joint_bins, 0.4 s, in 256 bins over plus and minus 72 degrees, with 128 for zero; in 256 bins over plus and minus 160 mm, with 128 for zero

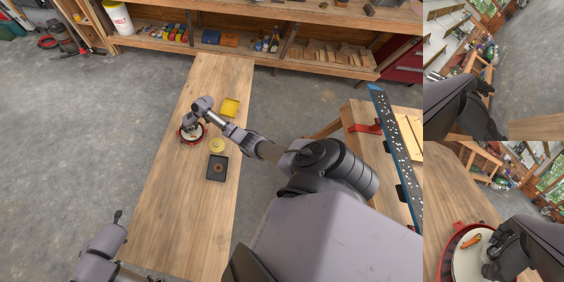R joints 20 20 76 50 -77 -58, 540 -340 52, 0 0 -100, 62 78 0, 38, tips 15 20 125, 23 73 125, 5 72 125, -12 43 56, -28 40 51. L joints 4 4 121 147 99 -150, 451 295 159, -10 21 -97, -69 -72 -9, 96, tips 15 12 123, 26 -105 124, 5 -106 125, -16 -106 122, -40 -102 103. Torso joints 621. Base. Camera 193 -50 831, 23 -34 -91, -83 -55 0

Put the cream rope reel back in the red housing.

128 129 131 128 126 130 115 128 125 128 128 131 128 128 131 128 128 128 128 128 128 128 128 128 128 128 128 128 255 128 128 128 128 128 128 128 128 128 128 128 128 128 128 128 128 128 128 128
